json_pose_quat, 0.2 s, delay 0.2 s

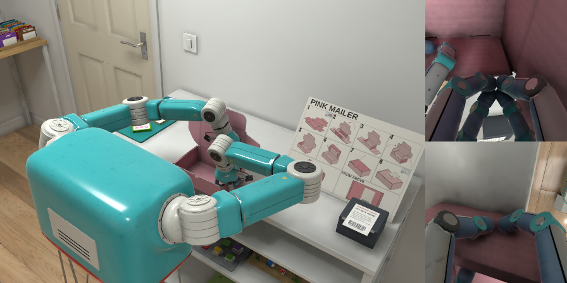R 430 -103 32, 32 3 -95, -71 66 -22, 13, tips 0 -12 119, 13 0 118, 0 14 118, -13 0 118. L 492 -90 98, 17 -40 -90, 68 71 -18, 4, tips 0 9 123, 8 0 122, 0 -8 122, -8 0 122. Base. Camera -483 -709 968, 66 50 -56, 61 -80 1
{"right": {"position": [0.430, -0.103, 0.032], "rotation": [0.151, -0.406, 0.900, -0.052], "gripper": 0.013, "thumb": [0.000, -0.012, 0.119], "index": [0.013, 0.000, 0.118], "middle": [0.000, 0.014, 0.118], "ring": [-0.013, 0.000, 0.118]}, "left": {"position": [0.492, -0.090, 0.098], "rotation": [0.153, 0.347, 0.912, -0.159], "gripper": 0.004, "thumb": [0.000, 0.009, 0.123], "index": [0.008, 0.000, 0.122], "middle": [0.000, -0.008, 0.122], "ring": [-0.008, 0.000, 0.122]}, "base": [0.000, 0.000, 0.000]}

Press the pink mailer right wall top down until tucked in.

{"right": {"position": [0.430, -0.103, 0.031], "gripper": 0.000, "thumb": [0.000, 0.004, 0.108], "index": [-0.012, 0.000, 0.099], "middle": [0.000, -0.008, 0.102], "ring": [0.011, 0.000, 0.100]}, "left": {"position": [0.490, -0.091, 0.100], "gripper": 0.002, "thumb": [0.000, 0.008, 0.123], "index": [0.008, 0.000, 0.124], "middle": [0.000, -0.007, 0.123], "ring": [-0.008, 0.000, 0.124]}}
